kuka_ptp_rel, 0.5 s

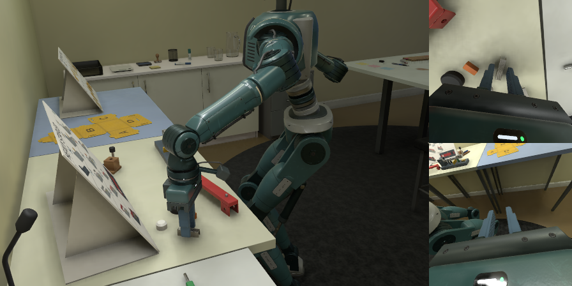R joints -57 2 83 122 -57 102 -82, 80 -400 125, 68 57 -47, 64 -77 0, 25. L joints 81 96 -107 58 -75 69 -46, 230 741 22, -1 0 -100, 8 100 0, 27. Torso joints 362. Base. Camera 37 1472 524, 16 -92 -37, -99 -15 -4

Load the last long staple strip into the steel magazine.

L: PTP_REL {A1 0.00, A2 0.04, A3 0.04, A4 0.08, A5 -0.05, A6 0.03, A7 0.05}
L: GRIP(9.2)
